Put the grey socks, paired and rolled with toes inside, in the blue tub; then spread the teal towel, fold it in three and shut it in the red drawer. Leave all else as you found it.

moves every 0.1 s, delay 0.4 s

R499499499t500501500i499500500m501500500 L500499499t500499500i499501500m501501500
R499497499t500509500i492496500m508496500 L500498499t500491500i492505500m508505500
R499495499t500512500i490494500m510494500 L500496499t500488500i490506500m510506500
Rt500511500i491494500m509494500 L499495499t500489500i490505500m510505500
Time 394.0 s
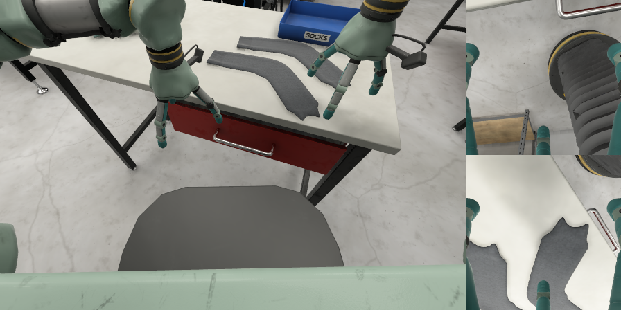C557 R558574343500600500400500498142t500418647i571541647m429541647e613536305 L470590336500600500600500502142t500582647i571459647m429459647e402535316 E499556

R500496499t500508499i491495499m509495499 Lt500492500i491505500m509505500
Rt500506500i491495500m509495500 Lt500494500i490505500m510505500
Rt500505500i491495500m509495500 Lt500495500i490506500m510506500
Rt500506500i490494500m510494500 Lt500495500i491506500m509506500
Rt500507500i490494500m510494500 Lt500493500i490506500m510506500
Rt500508500i490494500m510494500 Lt500492500i490506500m510506500
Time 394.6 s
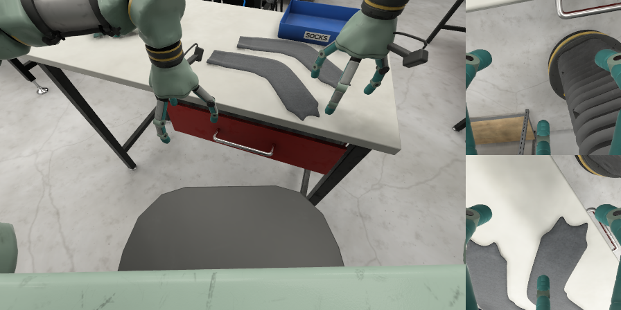C557 R558573343500600500400500498122t500431647i560535647m440535647e613535305 L470589336500600500600500501123t500569647i560465647m440465647e403534316 E499556

Rt500508500i490494500m510494500 Lt500492500i490506500m510506500
R499498498t500508500i490494500m510494500 L500498498t500492500i490506500m510506500
R499497498t500508500i490494500m510494500 Lt500492500i489506500m511506500
Rt500508500i490494500m510494500 L499498498t500492500i489506500m511506500
R499498498t500511500i495497500m505497500 L499498498t500489500i495503500m505503500
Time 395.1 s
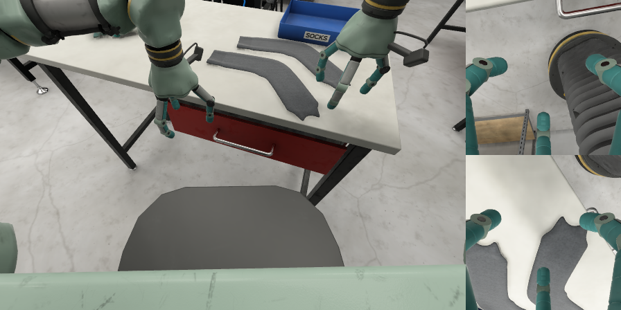C557 R558573343500600500400500498090t500442647i544525647m456525647e613535305 L470589336500600500600500502090t500558647i544475647m456475647e403534316 E499556

Rt500512500i495497500m505497500 Lt500488500i496502500m504502500
Rt500512500 Lt500488500
Rt500503499i493496498m507496498 Lt500497499i494504498m506504498
Rt500501500i499500500m501500500 Lt500499500i499501500m501501500
Rt500505499i495497498m505497498 Lt500495498i495503498m505503498
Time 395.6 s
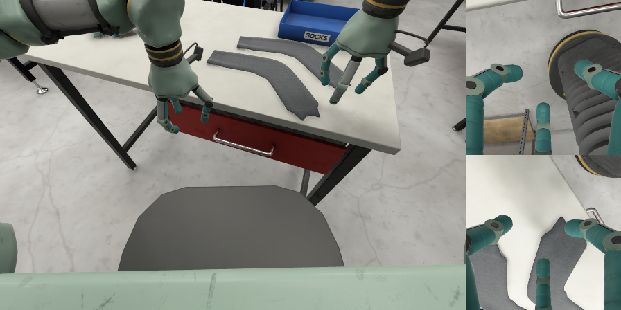C557 R558573343500600500400500498060t500455647i530517647m470517647e613535305 L470588336500600500600500502060t500545647i530483647m470483647e402534316 E499556

R499496499t500514497i488493495m512493495 L500496499t500486496i487507495m513507495
R499492499t500503500i502501500m498501500e499494501 L500493499t500497500i502499500m498499500e501495501
R499487499i506503502m494503502e499489501 L500487499e501489501
R500482499e499483501 L500482499e501484501
R500477499e499479501 L500477499e501479501
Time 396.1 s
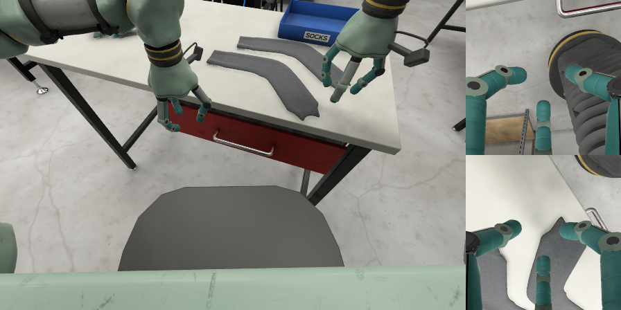C557 R558573343500600500400500498047t500465646i526515646m474515646e613535305 L470588336500600500600500502047t500535646i526485646m474485646e402534316 E499556

R500472499e499475501 L499473499e501475500
R499467499e498471501 L499468499e501471500
R499468499e498471501 L499468499e501471500
R499468499e498471501 L499468499e501472500
R500472499e498474501 L500472499e501475501
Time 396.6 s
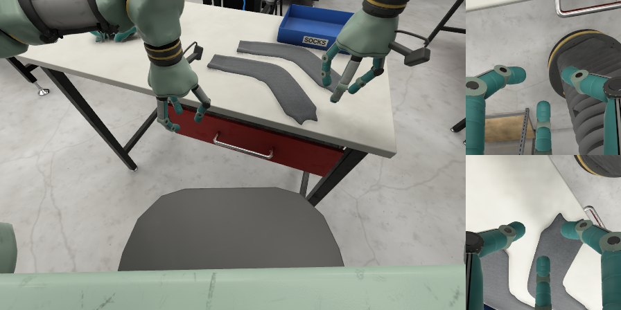C557 R558573343500600500400500498046t500469646i527515646m473515646e613534304 L470588336500600500600500502046t500532646i527485646m473485646e402533315 E499556

R500474499e499476502 L500475499e501477501
R500473498e499475502 L500473499e501475501
R499471498e499473501 L500471499e501473501
R499471498e499473501 L499471499e501473501
R499471499e498472501 L499471499e501473501
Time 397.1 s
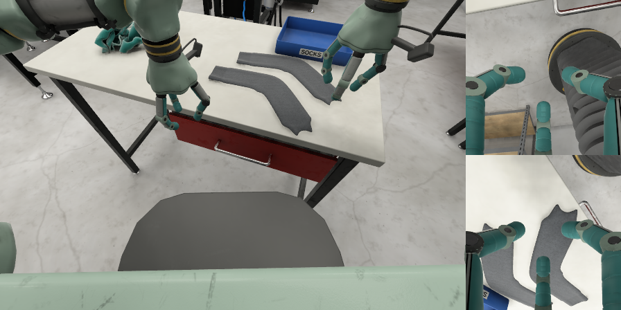C557 R558571343500600500400500498048t500468646i528516647m472516647e612533304 L469586336500600500600500501048t500532646i528484646m473484646e403532315 E499556

R499472499e498473502 L499472499e501474501
R499471499e498472502 L500471499e501473501
R499469499e498472502 L500470499e501471501
R500468499e498470501 L500469499e501470500
R500471499e499473501 L499472498e501473500
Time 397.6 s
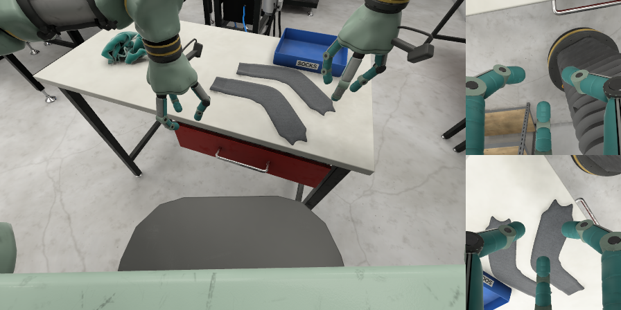C557 R558571342500600500400500498048t500468646i528516647m472516647e613534304 L470586336500600500600500501048t500532646i528484646m473484646e403533315 E499556

R500473499e499474501 L499473498e501475500
R499475499e499477502 L499475499e500477501
R499473499e499475502 L500473499e501475501
R499471498e499473502 L500471499e501474501
R499470498e499471501 L500470499e501472501
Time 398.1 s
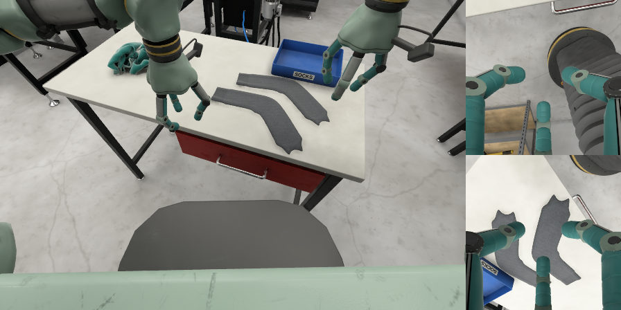C557 R558571343500600500400500498048t500468646i528516647m472516647e612533304 L470586336500600500600500502048t500532646i528484646m473484646e403532315 E499556

R500469498e499471501 L499470498e501472501
R500468499e498470501 L499469498e501470500
R500472499e498474502 L499472499e501474501
R499472499e498473502 L499472499e501473501
R499470499e498472502 L500470499e501472501
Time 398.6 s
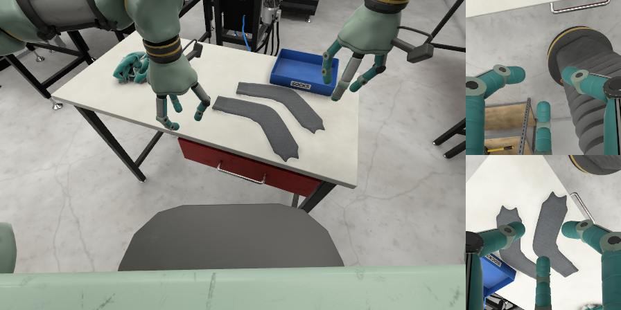C557 R558571342500600500400500498048t500468646i528516647m472516647e613534304 L470587336500600500600500502048t500532646i528484646m473484646e403533315 E499556

R499469499e498471502 L500469499e501471501
R499469498e498471502 L500469498e501471501
R499469498e498471502 L499469498e501471501
R499470498e499471502 L499470499e501472501
R499473499e499473502 L499473499e500474501
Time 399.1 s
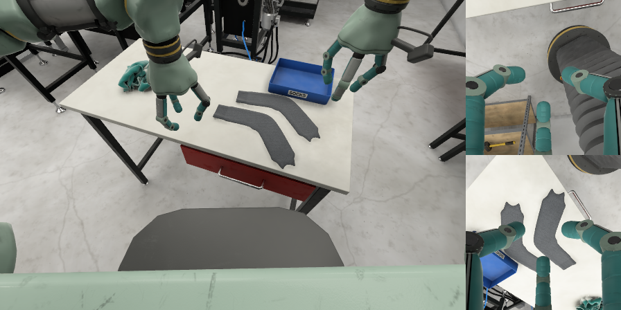C557 R558571343500600500400500498048t500468646i528516647m472516647e613534304 L470587336500600500600500502048t500532646i528484646m473484646e402533315 E499556

R500478499e499478502 L499478499e501478501
R500484499e499484502 L500484499e501484501
R500490499 L499490499
hold
hold
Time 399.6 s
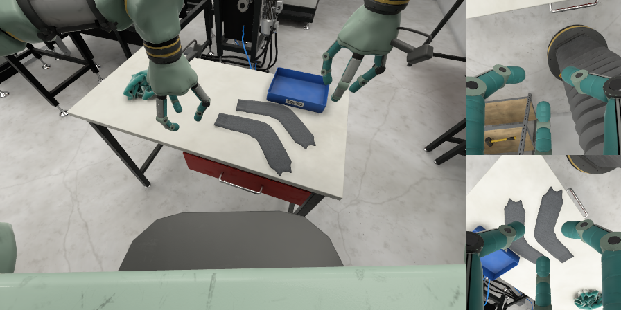C557 R557572342500600500400500498048t500468646i528516647m472516647e613534304 L470587336500600500600500501048t500532646i528484646m473484646e402533315 E499556

R499497498
L500497498
hold
hold
hold
R499498499 B503503497
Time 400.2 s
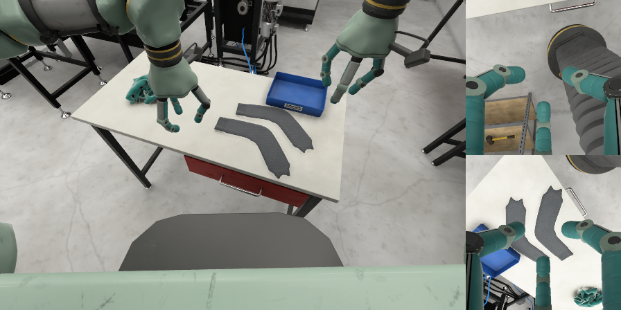C557 R558573342500600500400500498048t500468646i528516647m472516647e613535304 L469588336500600500600500501048t500532646i528484646m473484646e402534315 E499556

B510509493
B518516487
B525523481
B532529476
B539534472
B544538468
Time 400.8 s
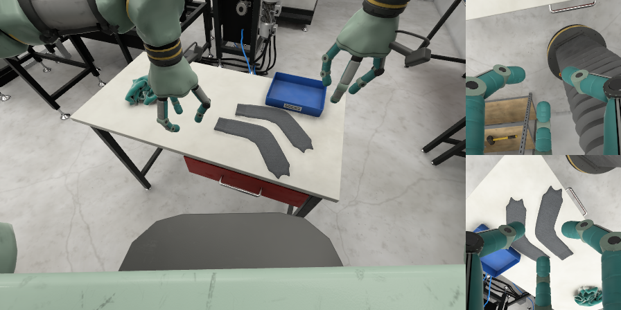C557 R557572343500600500400500498048t500468646i528516647m472516647e612535305 L469588336500600500600500502048t500532646i528484646m472484646e401533317 E499556

B548541465
L501498498 B550543463
B552544462
B552545462
B551544462
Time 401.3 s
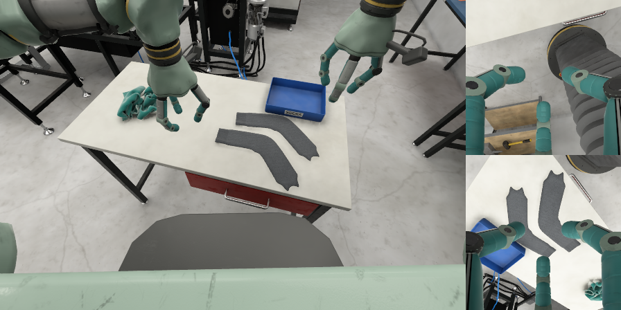C557 R557573343500600500400500498048t500468646i528516647m472516647e612535305 L469588336500600500600500502048t500532646i528484646m472484646e402534316 E499556

B548542464
B545539467
B540535471
B534530475
B527524480
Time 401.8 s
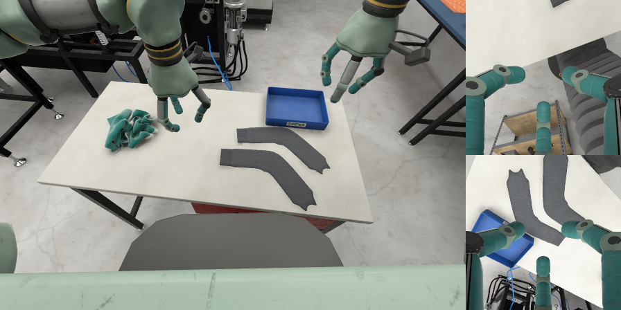C557 R558572343500600500400500498048t500468646i528516647m472516647e613535304 L470588336500600500600500502048t500532646i528484646m472484646e403533315 E499556

B520518485
B512511490
hold
hold
hold
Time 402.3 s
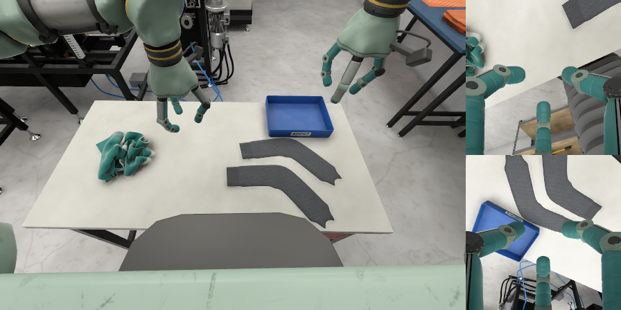C557 R558572342500600500400500498048t500468646i528516647m472516647e613534303 L470588335500600500600500502048t500532646i528484646m472484646e403533316 E499556

E501502
E504505
E505506
hold
hold
